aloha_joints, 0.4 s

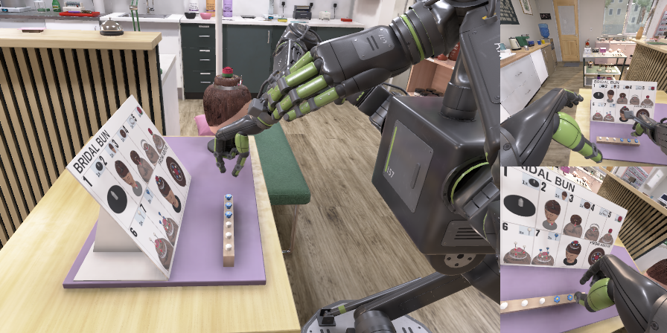R joints 122 26 -106 114 78 -86 119, 472 -72 900, 9 14 -99, 87 -50 1, 7, tips 15 30 125, 15 62 126, 6 43 74, -10 40 66, -21 39 60. L joints 120 52 -52 123 92 -103 105, 358 149 1139, 30 -52 -80, -92 -37 -10, 96, tips 15 12 123, 21 -106 124, 4 -106 125, -13 -107 122, -28 -104 102. Torso joints 230. Base. Camera 471 631 1285, -6 -88 -47, -100 5 3
[2.091, 0.907, -0.906, 2.143, 1.600, -1.798, 1.840, 1.00, 0.015, 0.012, 0.123, 0.021, -0.106, 0.124, 0.004, -0.106, 0.125, -0.013, -0.107, 0.122, -0.028, -0.104, 0.102, 2.135, 0.461, -1.854, 1.990, 1.360, -1.498, 2.080, 0.08, 0.015, 0.030, 0.125, 0.015, 0.062, 0.126, 0.006, 0.043, 0.074, -0.010, 0.040, 0.066, -0.021, 0.039, 0.060, 0.230, 0.000, 0.000, 0.000]

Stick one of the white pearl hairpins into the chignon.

[2.090, 0.908, -0.906, 2.144, 1.600, -1.796, 1.841, 1.00, 0.015, 0.012, 0.123, 0.021, -0.106, 0.124, 0.004, -0.106, 0.125, -0.013, -0.107, 0.122, -0.028, -0.104, 0.102, 2.028, 0.207, -1.862, 1.862, 1.301, -1.443, 2.123, 0.08, 0.015, 0.030, 0.124, 0.015, 0.063, 0.126, 0.006, 0.043, 0.074, -0.010, 0.040, 0.066, -0.021, 0.039, 0.060, 0.230, 0.000, 0.000, 0.000]
